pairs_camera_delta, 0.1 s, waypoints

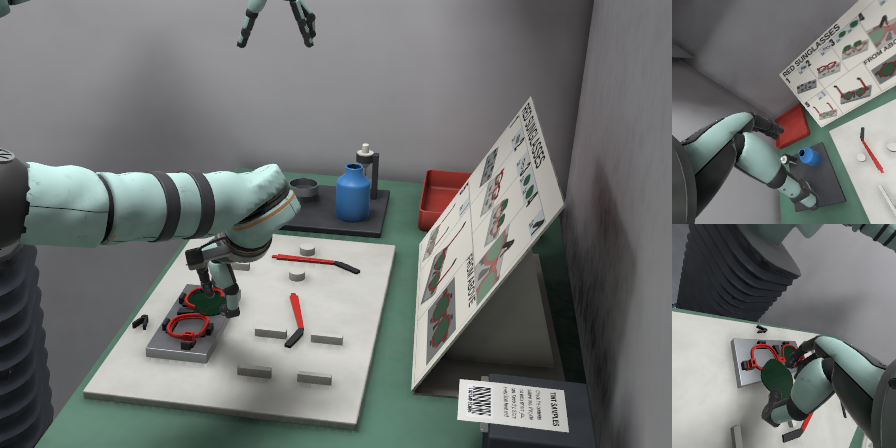R -147 103 1140, -3 91 41, -48 -37 79, 23, tips 13 15 91, 14 63 92, 5 38 54. L -89 -272 1358, -3 91 42, -98 6 -19, 81, tips 13 10 103, 18 -89 104, 3 -90 105. Base. Camera 1472, 3 -91 -41

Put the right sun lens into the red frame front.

R: position x=-9 y=-2 z=+7 rotation rx=+0.4 ry=-9.0 rz=-4.0 grip=-15 thumb thumb_x=+0 thumb_y=+3 thumb_z=-1 index index_x=+1 index_y=-5 index_z=-1 middle middle_x=+0 middle_y=-1 middle_z=+1 | L: position x=+0 y=+0 z=+0 rotation rx=-0.2 ry=-0.1 rz=+0.2 | base forward=+0 left=+0 turn_left=+0.0
